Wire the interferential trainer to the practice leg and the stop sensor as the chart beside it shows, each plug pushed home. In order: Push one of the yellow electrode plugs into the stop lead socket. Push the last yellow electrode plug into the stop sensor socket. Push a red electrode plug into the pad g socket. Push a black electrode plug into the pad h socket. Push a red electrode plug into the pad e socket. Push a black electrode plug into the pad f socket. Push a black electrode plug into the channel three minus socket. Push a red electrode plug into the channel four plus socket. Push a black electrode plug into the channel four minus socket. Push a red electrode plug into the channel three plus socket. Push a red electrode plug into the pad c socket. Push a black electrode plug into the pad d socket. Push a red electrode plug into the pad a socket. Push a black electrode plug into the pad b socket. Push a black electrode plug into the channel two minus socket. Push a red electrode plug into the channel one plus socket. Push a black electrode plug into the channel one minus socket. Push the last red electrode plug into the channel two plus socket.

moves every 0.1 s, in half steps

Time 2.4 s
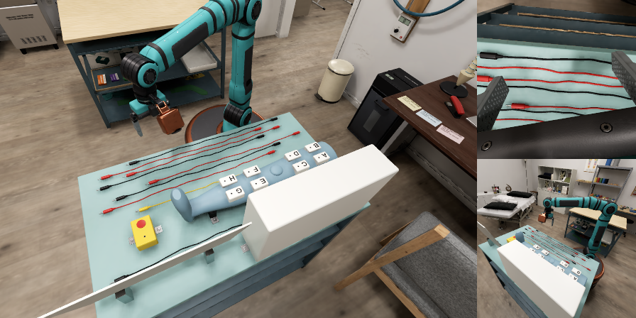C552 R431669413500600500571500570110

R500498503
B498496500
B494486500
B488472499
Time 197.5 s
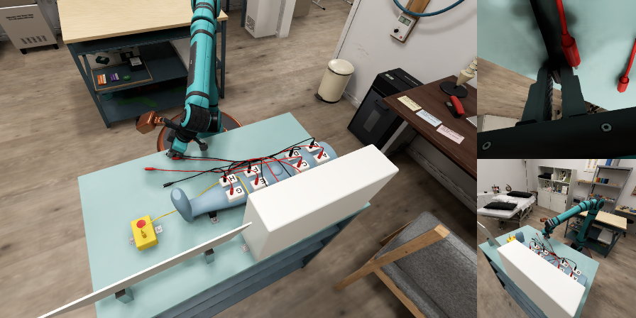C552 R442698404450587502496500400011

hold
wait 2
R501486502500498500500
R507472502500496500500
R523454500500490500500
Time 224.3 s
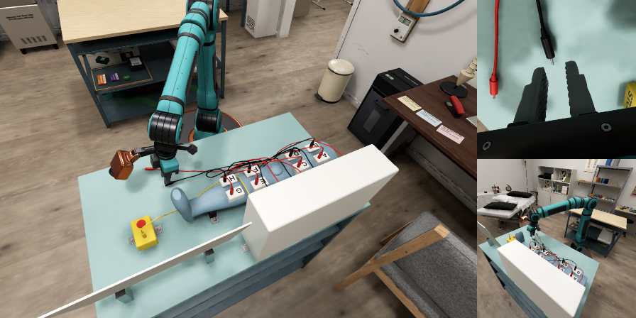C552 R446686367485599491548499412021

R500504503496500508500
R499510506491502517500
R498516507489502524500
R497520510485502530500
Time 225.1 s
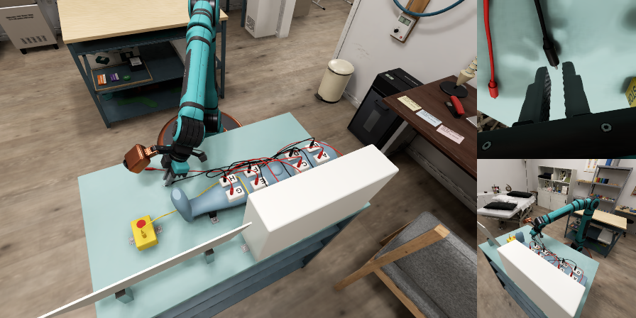C552 R446693368459589479546500411015

R503524508
R505520506
R505514506498500501500
hold
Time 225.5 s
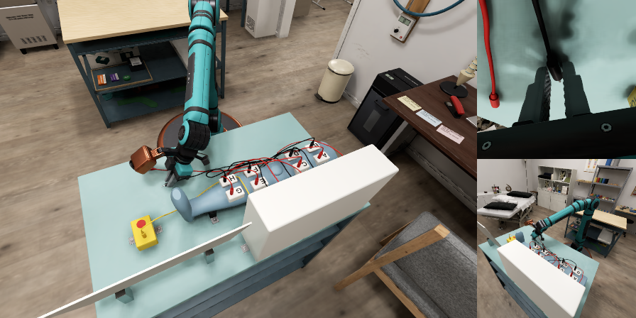C552 R447697369456587477546500411015

hold
hold
R501498502500500500485
hold
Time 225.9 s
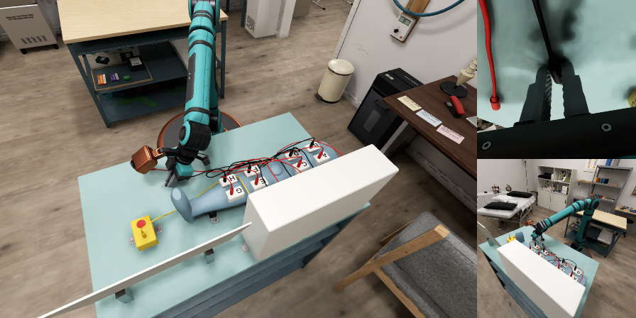C552 R447698369455586477546500411011

hold
hold
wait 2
R501486502
R505472503500498500500
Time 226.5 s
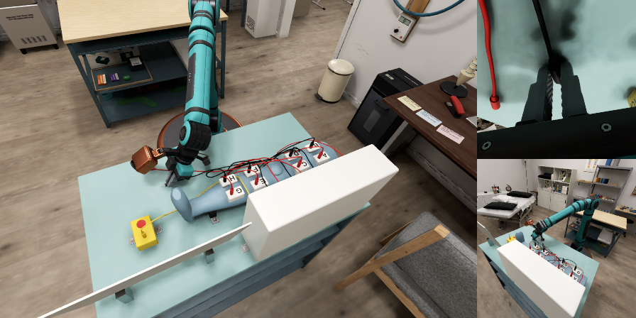C552 R447697369455586477546500411011

R523454507500492500500
R545444515500486500500
R573442521500476500500
R594444525499470498500
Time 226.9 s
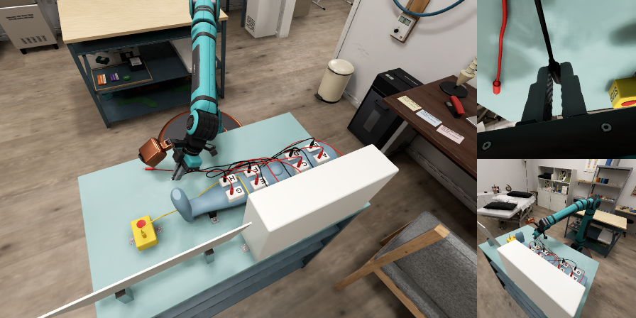C552 R456688371458586472555500417011

R609452528499464498500
R618454529499462498500
R620458530500460500500
R620456530500460500500
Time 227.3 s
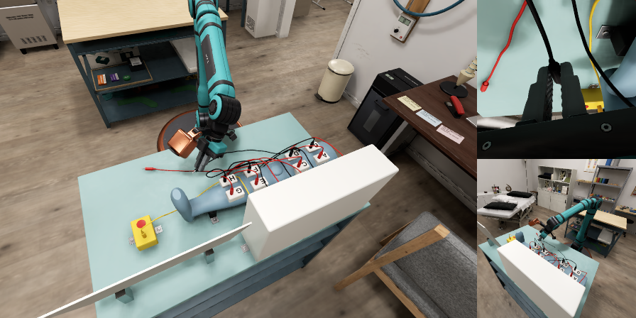C552 R477680376465586463573501432011

R620456530499460498500
R623456530500460497500
R623456530500458497500
R624456527500458497500
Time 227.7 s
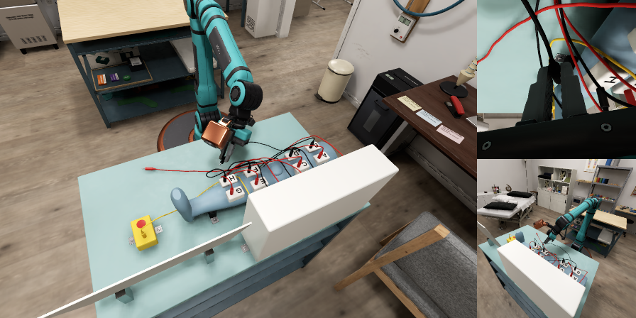C552 R499672381475586456588501452011

R622456529499458498500
R624456527499460498500
R622456526499458498500
R624456525500458497500
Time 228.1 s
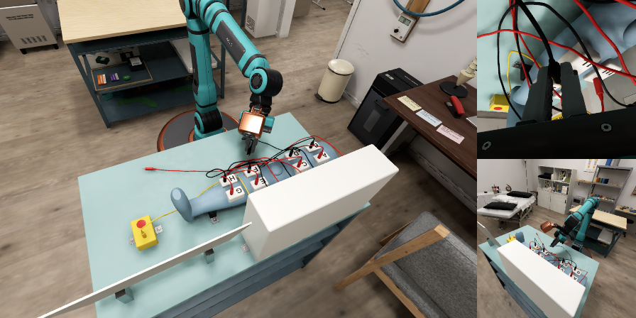C552 R521665386487586450597500476011

R624456525502458499500
R624456525502458499500
R624456525502458499500
R623454523500458497500
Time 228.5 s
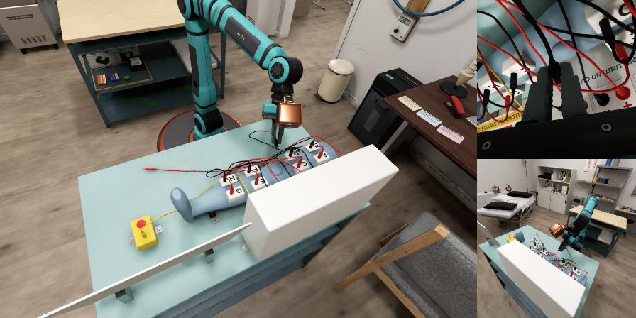C552 R543657390500586449600501501011

R624454522500458497500
R624454522499458498500
R626456520499458498500
R622458519499460498500
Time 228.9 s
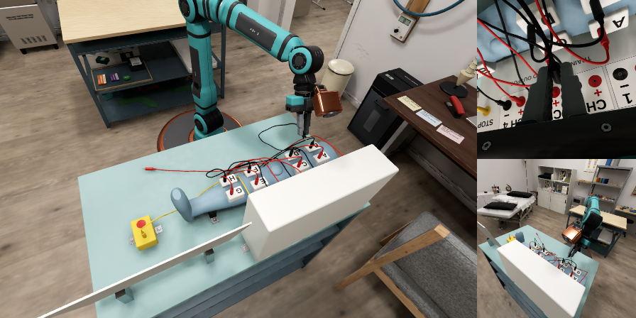C552 R565649394513586450596501527011

R610470507500464497500
R596484496502470499500
R574506477502478499500
R556526464
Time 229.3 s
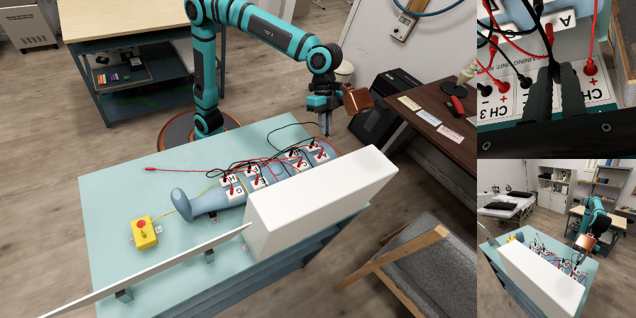C552 R582647392521586454590501543011

R538542452
R529548446499498498500
R525548447
R523544451
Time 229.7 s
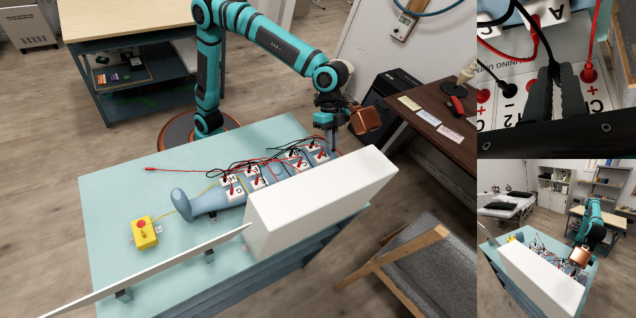C552 R588656383523586454590500544011

R519536460
R517530466
R511520476
R506512485
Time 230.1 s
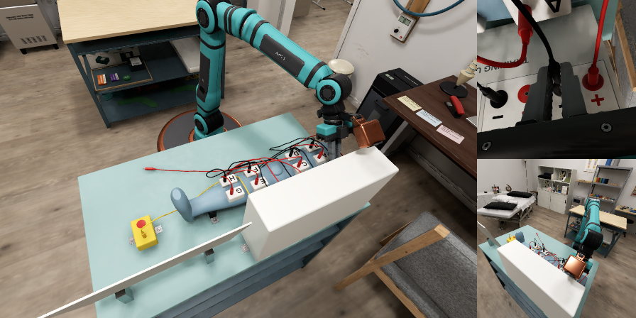C552 R591662377523586454590500544011

R502506493
hold
hold
hold
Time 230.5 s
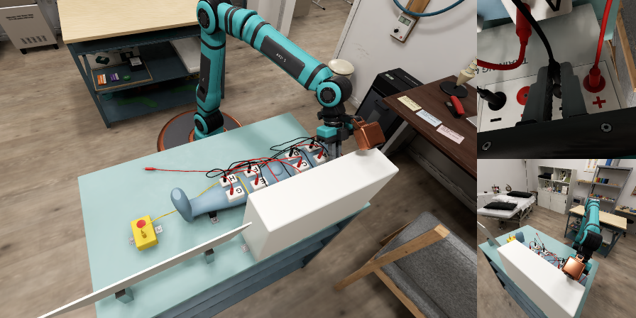C552 R591662376523586454590500544011

hold
R499496498
R501496494
R503496490
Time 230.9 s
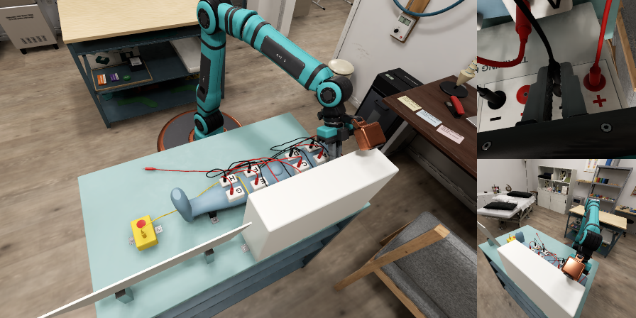C552 R591662375523586454590500544011

R504496489
R504498489
R505498491
R505498491
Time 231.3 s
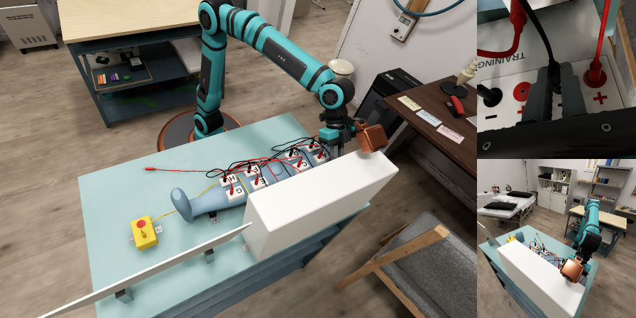C552 R592662373523586454590500544011

R505498491
R504498489
R506498488
R506498488
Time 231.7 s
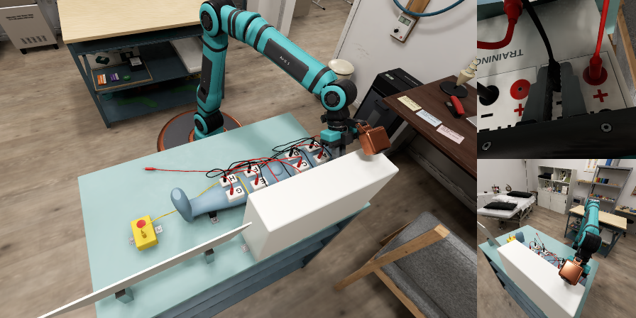C552 R593662371522586454590500544011

R506498488
R506498485
R508498484
R508498484
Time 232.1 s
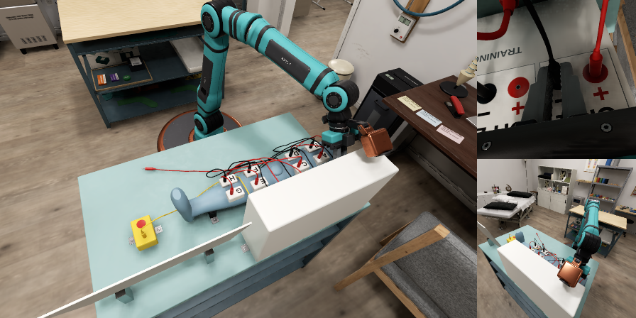C552 R593662370522587455590500544011

hold
R500498500500500500500
R500498500496500498500
hold
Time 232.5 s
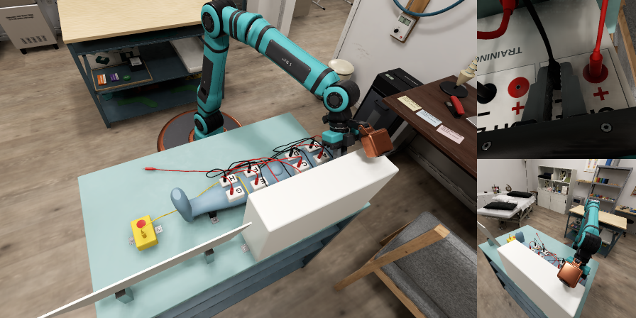C552 R593662370521587455590501544011

hold
R499498498499500498500
hold
R498498501500500500500
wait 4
R498496501499500498510
hold
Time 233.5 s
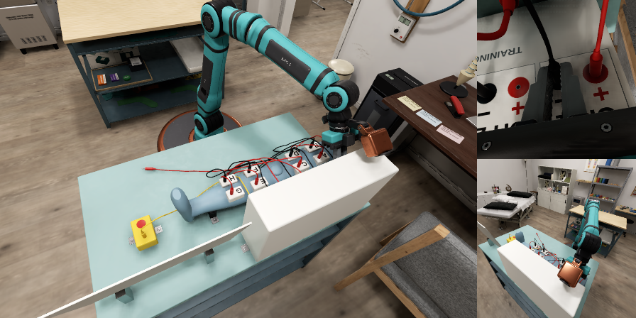C552 R593662370522587455590501544011

hold
R498496501499500498500
hold
R498494501
